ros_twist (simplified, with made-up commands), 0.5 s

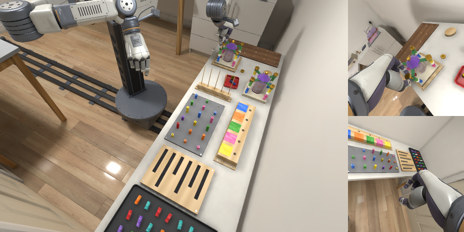R 485 -193 1010, 0 0 -100, 97 -26 0, 17, tips 15 24 125, 15 69 126, 6 43 74, -10 40 66, -22 39 60. L 469 302 940, 0 0 -100, 8 -100 0, 7, tips 15 -32 124, 15 -62 125, 6 -45 63, -10 -42 56, -22 -42 51. Base. Camera 1014 -471 1517, -44 38 -81, 61 79 4

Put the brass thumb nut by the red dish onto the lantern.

right_twist: {linear: {x: 0.000, y: 0.000, z: 0.000}, angular: {x: 0.00, y: 0.00, z: 0.00}}
right_gripper: {position: 0.018}
right_thumb: {thumb_x: 0.000, thumb_y: 0.000, thumb_z: 0.000}
right_index: {index_x: 0.000, index_y: 0.000, index_z: 0.000}
right_middle: {middle_x: 0.000, middle_y: 0.000, middle_z: 0.000}
right_ring: {ring_x: 0.000, ring_y: 0.000, ring_z: 0.000}
right_little: {little_x: 0.000, little_y: 0.000, little_z: 0.000}
left_twist: {linear: {x: 0.000, y: -0.001, z: -0.020}, angular: {x: 0.00, y: 0.00, z: 0.00}}
left_gripper: {position: 0.000}
left_thumb: {thumb_x: 0.000, thumb_y: 0.000, thumb_z: 0.000}
left_index: {index_x: 0.000, index_y: 0.000, index_z: 0.000}
left_middle: {middle_x: 0.000, middle_y: 0.000, middle_z: 0.000}
left_ring: {ring_x: 0.000, ring_y: 0.000, ring_z: 0.000}
left_little: {little_x: 0.000, little_y: 0.000, little_z: 0.000}
cmd_vel: {linear: {x: 0.000, y: 0.000}, angular: {z: 0.000}}
